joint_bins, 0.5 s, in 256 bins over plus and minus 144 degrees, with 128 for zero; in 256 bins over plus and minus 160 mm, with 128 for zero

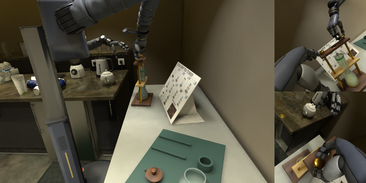R joints 110 32 -123 114 106 -28 -11, 434 -17 1187, -1 -2 -100, 16 99 -2, 31, tips 15 23 125, 24 70 125, 7 70 125, -10 40 66, -21 39 59. L joints -17 48 20 120 108 -59 -47, 405 257 1191, 20 -52 -83, -53 65 -54, 96, tips 15 12 123, 21 -106 124, 4 -106 125, -13 -107 122, -28 -104 102. Torso joints 924. Camera 27 -992 1383, 34 86 -37, 92 -39 -7

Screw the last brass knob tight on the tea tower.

111 124 148 112 142 96 80 83 128 128 128 128 128 128 128 128 128 128 128 128 128 128 128 128 128 128 128 128 128 128 255 128 128 128 128 128 128 128 128 128 128 128 128 128 128 128 129
